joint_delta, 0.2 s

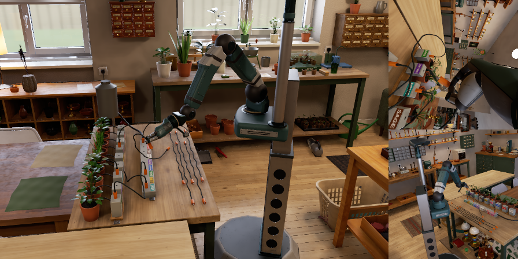R joints -47 34 117 -42 -56, 510 448 242, 81 13 -57, 1 97 23, 0, tips 18 34 107, 19 49 108, 7 45 62. Torso joints 715. Base. Camera -10 1789 909, 20 -90 -39, -98 -22 1

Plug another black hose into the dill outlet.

R511602470394392500t502517489i504484487m500500500 B500500500
